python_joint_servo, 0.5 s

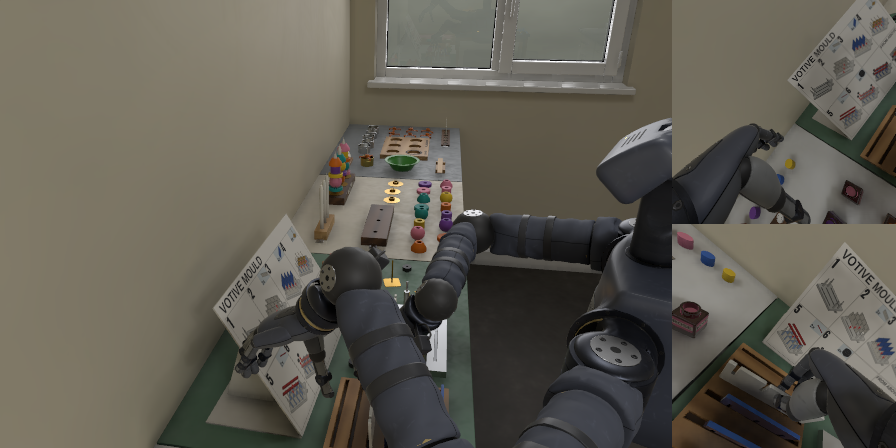R joints 84 0 -90 101 48 -85 82, 446 157 80, 0 0 -100, 93 36 0, 0, tips 15 38 125, 16 53 126, 7 44 69, -9 40 61, -21 40 56. L joints 95 85 -62 116 86 -87 30, 450 400 277, 0 0 -100, -100 0 0, 96, tips 15 12 123, 21 -106 124, 4 -106 125, -13 -107 122, -28 -104 102. Torso joints 603. Base. Camera 42 937 813, 48 -78 -41, -85 -52 -1
right.servo_j([1.469, -0.005, -1.568, 1.770, 0.837, -1.483, 1.424])
right.gripper.move(0.000)
right.move_thumb(0.015, 0.038, 0.125)
right.move_index(0.016, 0.053, 0.126)
right.move_middle(0.007, 0.044, 0.069)
right.move_ring(-0.009, 0.040, 0.061)
right.move_little(-0.021, 0.040, 0.056)
left.servo_j([1.661, 1.487, -1.088, 2.022, 1.501, -1.527, 0.525])
left.gripper.move(0.096)
left.move_thumb(0.015, 0.012, 0.123)
left.move_index(0.021, -0.106, 0.124)
left.move_middle(0.004, -0.106, 0.125)
left.move_ring(-0.013, -0.107, 0.122)
left.move_little(-0.028, -0.104, 0.102)
torso.move(0.603)
base.move(0.000, 0.000, 0.000)

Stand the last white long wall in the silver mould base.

right.servo_j([1.484, -0.006, -1.549, 1.770, 0.856, -1.496, 1.413])
right.move_thumb(0.016, 0.045, 0.123)
right.move_index(0.017, 0.045, 0.123)
right.move_middle(0.007, 0.044, 0.066)
right.move_ring(-0.010, 0.041, 0.059)
right.move_little(-0.021, 0.041, 0.053)
